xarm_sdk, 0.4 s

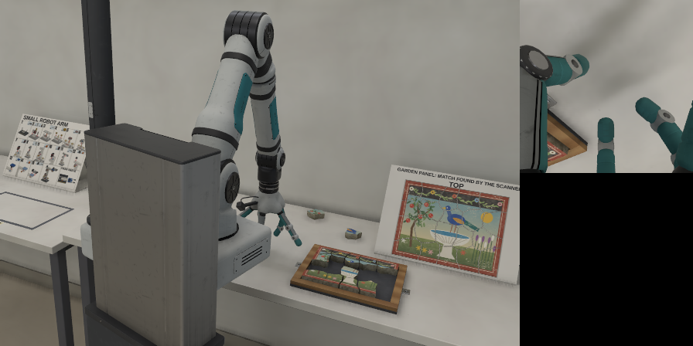R 446 101 79, 1 0 -100, 95 30 1, 61, tips 0 -38 147, 113 -37 129, 22 31 147, -23 31 147, -113 -37 129. Base. Camera -648 -639 746, 77 55 -33, 59 -80 5
arm.set_servo_cartesian([445.8, 100.6, 78.6, 179.3, 0.2, 107.5])
arm.set_gripper_position(327)
arm.move_thumb(0.0, -38.2, 147.1)
arm.move_index(112.8, -36.5, 129.1)
arm.move_middle(22.4, 31.3, 146.9)
arm.move_ring(-23.2, 30.9, 147.0)
arm.move_little(-112.8, -36.5, 129.2)
base.move(0.0, 0.0, 0.0)

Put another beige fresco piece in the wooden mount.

arm.set_servo_cartesian([403.0, 191.0, 77.0, 179.6, -0.2, 122.8])
arm.set_gripper_position(328)
arm.move_thumb(0.0, -38.3, 147.1)
arm.move_index(112.1, -36.6, 129.8)
arm.move_middle(22.3, 30.9, 146.9)
arm.move_ring(-23.2, 30.8, 147.0)
arm.move_little(-112.5, -36.6, 129.5)
